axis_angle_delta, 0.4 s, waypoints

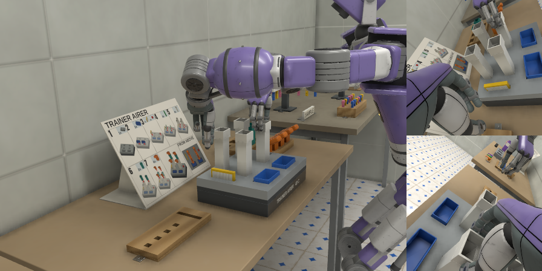R 412 51 212, -1 0 -100, 33 94 0, 41, tips 15 18 124, 24 74 125, 6 74 125, -10 42 56. L 531 366 243, 0 0 -100, -19 98 0, 20, tips 15 -29 124, 23 -64 126, 6 -64 125, -10 -40 66. Base. Camera 299 1413 563, 22 -94 -27, -98 -22 -4

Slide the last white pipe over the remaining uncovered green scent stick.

right position: -0.1 0.0 0.0; rotation: 0.95 -0.31 -0.07 0.1; gripper: 4.9; thumb: 0.0 -0.4 0.0; index: 0.0 0.5 0.0; middle: 0.0 0.5 0.0; ring: 0.0 0.0 0.0
left position: 0.0 0.0 0.0; rotation: 0.06 0.19 0.98 0.6; gripper: 2.0; thumb: 0.0 0.0 0.0; middle: 0.0 -0.1 0.1; ring: 0.0 0.0 0.0
base: 0.0 0.0 0.0
